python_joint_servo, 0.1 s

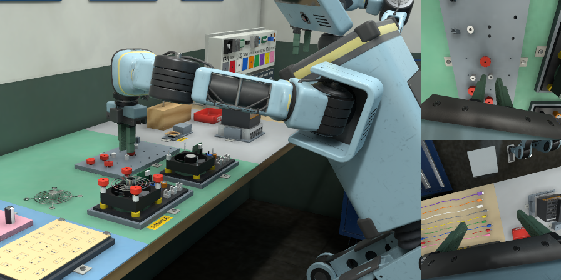R joints 45 126 4 102 128 -96 12, 376 -480 273, 0 0 -100, 0 100 0, 110. L joints 137 35 -106 78 -78 84 -63, 617 246 48, 0 1 -100, -97 22 0, 21. Torso joints 296. Base. Camera -185 1335 470, 43 -86 -28, -89 -46 4
right.servo_j([0.786, 2.198, 0.061, 1.787, 2.236, -1.679, 0.211])
right.gripper.move(0.110)
left.servo_j([2.385, 0.614, -1.857, 1.354, -1.364, 1.464, -1.092])
left.gripper.move(0.021)
torso.move(0.296)
base.move(0.000, 0.000, 0.000)

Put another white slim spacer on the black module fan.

left.servo_j([2.375, 0.614, -1.859, 1.355, -1.370, 1.454, -1.091])
